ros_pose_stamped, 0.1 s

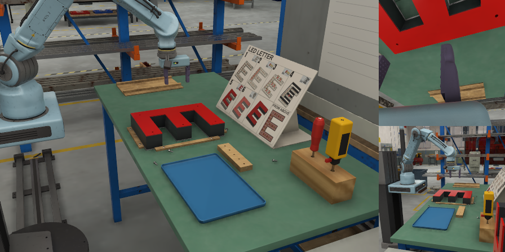R 557 -184 198, 2 0 -100, -99 11 -2, 68. Base. Camera 122 -1405 622, 36 83 -42, 92 -39 1
pose: {position: {x: 0.5569, y: -0.1843, z: 0.1978}, orientation: {x: -0.667, y: 0.745, z: -0.007, w: 0.007}}
gripper: {position: 0.0675}
base: {forward: 0.0000, left: 0.0000, turn_left: 0.000}

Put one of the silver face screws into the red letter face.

pose: {position: {x: 0.5826, y: -0.1726, z: 0.1904}, orientation: {x: -0.542, y: 0.840, z: -0.007, w: 0.008}}
gripper: {position: 0.0320}
